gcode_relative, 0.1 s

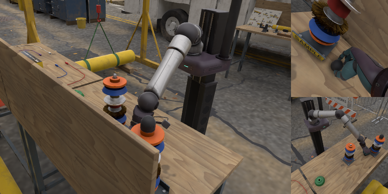R 684 398 24, 0 0 -100, 93 36 0, 20, tips 14 22 124, 19 70 125, 6 44 71, -10 40 63, -21 39 57. Base. Camera 1011 939 653, -50 -72 -48, -84 54 6

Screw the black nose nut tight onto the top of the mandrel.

G91 G1 X-0.1 Y-2.2 Z9.0 A-0.1 B0.1 C1.0 S5.3
M100 (thumb) 0.9 -1.1 -0.4
M100 (index) 0.0 0.0 -0.9
M100 (middle) 0.0 0.0 -1.0
